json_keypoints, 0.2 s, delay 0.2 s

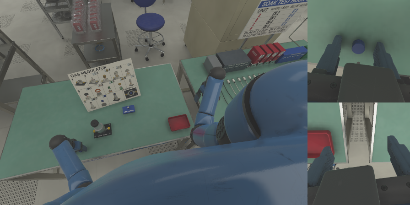R 385 -496 177, 0 0 -100, 0 -100 0, 94. L 414 357 15, 0 0 -100, -18 -98 0, 57. Base. Camera 91 -25 916, 45 -19 -87, -39 -92 0
{"right": {"points": [385.3, -495.7, 296.8, 385.2, -438.7, 176.8, 385.2, -552.7, 176.8]}, "left": {"points": [413.8, 356.4, 135.1, 406.7, 318.9, 15.0, 420.5, 394.5, 15.2]}, "base": [0.0, 0.0, 0.000]}

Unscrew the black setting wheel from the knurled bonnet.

{"right": {"points": [385.3, -495.8, 296.7, 385.2, -438.8, 176.7, 385.2, -552.8, 176.7]}, "left": {"points": [414.8, 354.0, 168.7, 401.8, 318.2, 48.5, 427.6, 390.5, 48.8]}}
